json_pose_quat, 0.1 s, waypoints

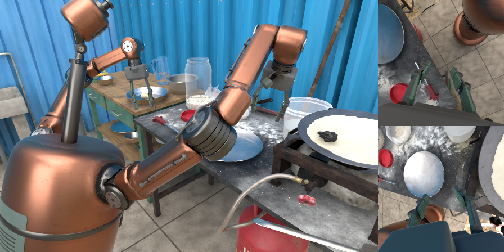R 591 -559 1053, 25 25 -94, 12 -97 -22, 77. L 560 10 990, -8 -20 -98, -44 89 -14, 63. Camera -231 -783 1403, 74 51 -44, 55 -84 -4
{"right": {"position": [0.591, -0.559, 1.053], "rotation": [0.118, -0.983, -0.047, -0.135], "gripper": 0.077}, "left": {"position": [0.560, 0.010, 0.990], "rotation": [0.062, 0.222, -0.969, 0.087], "gripper": 0.063}}

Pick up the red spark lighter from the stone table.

{"right": {"position": [0.594, -0.559, 1.055], "rotation": [0.201, -0.955, -0.066, -0.210]}, "left": {"position": [0.602, 0.038, 0.970], "rotation": [0.087, 0.294, -0.946, 0.105]}}
